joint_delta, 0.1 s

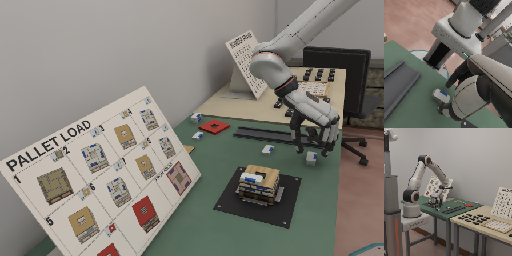R joints -10 26 106 -26 102 155, 445 70 43, 1 1 -100, -100 -1 -1, 26, tips 22 33 177, 22 100 178, 9 62 105, -14 57 93, -30 55 85. Torso joints 479. Base. Camera 419 872 483, 41 -81 -42, -90 -42 -9

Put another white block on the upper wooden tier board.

R499511500507486506493t500506500i500494500m500500500r500500500l500500500 B500500500
